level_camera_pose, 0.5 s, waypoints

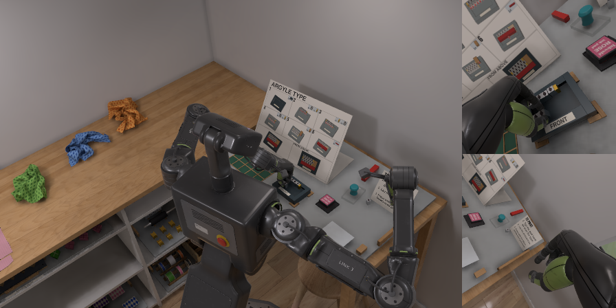R 380 1120 963, 0 100 0, 38 0 93, 6, tips 15 32 125, 15 62 126, 6 44 74, -10 40 66, -21 39 59. L 72 1383 1311, 0 100 -1, -76 -1 -65, 2, tips 15 -34 124, 16 -57 126, 7 -45 64, -10 -42 58, -21 -41 52. Base. Camera 1438, -7 67 73, 99 11 0
R595780491500600500538500593006t500500500i500500500m500500500r500500500l500500500 L518846578500600499424499435002t500500500i500500500m500500500r500500500l500500500 B500500500

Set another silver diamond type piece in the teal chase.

L518846578500600499424499435008t500503500i500497500r500501501
